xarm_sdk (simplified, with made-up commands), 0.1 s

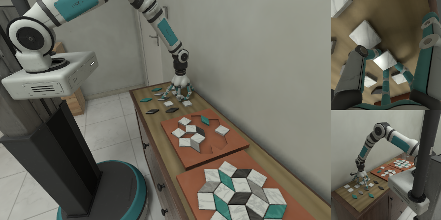R 589 243 825, 0 0 -100, 34 -94 0, 48, tips 0 -31 147, 105 -34 135, 18 26 146, -19 26 147, -104 -34 137. Base. Camera 486 -600 1315, 0 82 -57, 100 -4 -6
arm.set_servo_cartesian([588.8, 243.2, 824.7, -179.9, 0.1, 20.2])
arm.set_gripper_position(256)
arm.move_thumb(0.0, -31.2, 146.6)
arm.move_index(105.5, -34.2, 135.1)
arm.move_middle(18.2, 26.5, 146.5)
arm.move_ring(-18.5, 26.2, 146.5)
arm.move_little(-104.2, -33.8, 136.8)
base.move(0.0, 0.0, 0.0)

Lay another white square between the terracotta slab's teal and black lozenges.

arm.set_servo_cartesian([588.6, 241.7, 830.3, -179.8, 0.2, 20.2])
arm.set_gripper_position(176)
arm.move_thumb(0.0, -25.1, 144.6)
arm.move_index(99.5, -32.2, 139.1)
arm.move_middle(16.1, 21.4, 145.4)
arm.move_ring(-16.6, 22.6, 145.1)
arm.move_little(-102.2, -32.8, 137.8)
base.move(0.0, -0.1, 0.0)
